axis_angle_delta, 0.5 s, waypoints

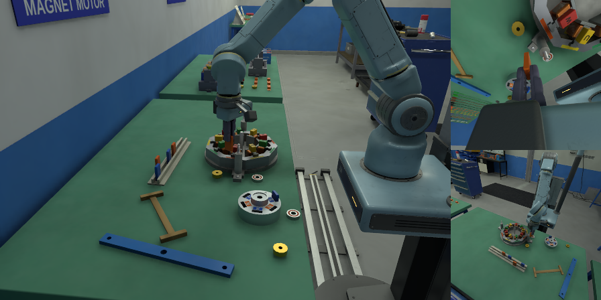R 528 72 137, 0 0 -100, -59 -80 0, 7. Base. Camera 450 920 498, 9 -90 -43, -99 -10 1

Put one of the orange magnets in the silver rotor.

position: -8.0 9.4 -2.9; rotation: 0.01 0.02 1.00 24.7; gripper: 0.1
base: 0.0 0.0 0.0
